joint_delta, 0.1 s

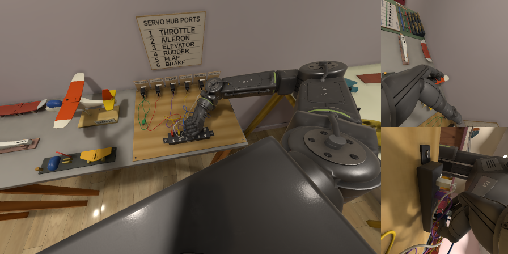R joints 70 65 -97 115 -33 60 14, 337 -105 44, 18 84 -52, -96 26 9, 3, tips 13 27 90, 15 48 92, 5 38 53, -9 37 47, -18 35 43. L joints -12 106 42 140 -111 60 -12, 461 211 361, 68 -69 -25, -56 -71 43, 81, tips 13 10 103, 18 -89 104, 3 -89 105, -11 -90 102, -24 -88 86. Torso joints 703. Base. Head -26 60. Camera 112 -28 490, 44 -21 -87, -43 -90 0

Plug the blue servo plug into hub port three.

R503483507468508517498497t501507497i501493496m500500500r500500500l500500500 B500500500 E500499
